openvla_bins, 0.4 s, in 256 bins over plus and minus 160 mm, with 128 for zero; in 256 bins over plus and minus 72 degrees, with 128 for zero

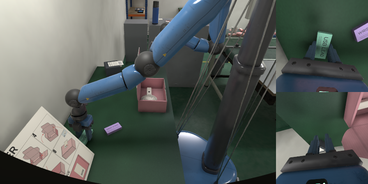R 84 -231 1207, -39 73 56, -12 56 -82, 22. L -252 210 822, 1 83 56, 98 11 -18, 38. Base. Camera 648, -1 -83 -56

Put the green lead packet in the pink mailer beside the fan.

128 128 128 128 128 128 61 129 124 125 128 128 128 83 128 128 128
